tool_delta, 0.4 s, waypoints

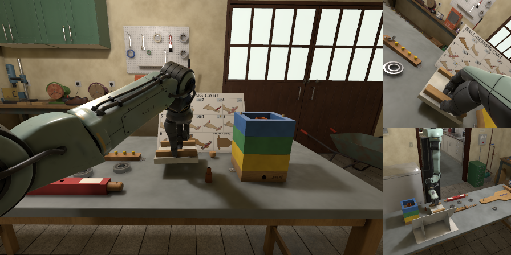R -54 228 548, 0 100 2, -1 -2 100, 17, tips 19 42 150, 28 77 150, 5 78 149, -13 49 79. Camera 325, 0 26 96, 100 -1 0

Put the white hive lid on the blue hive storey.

R436491360497502501485t500522493i500490497m501489495r500500500
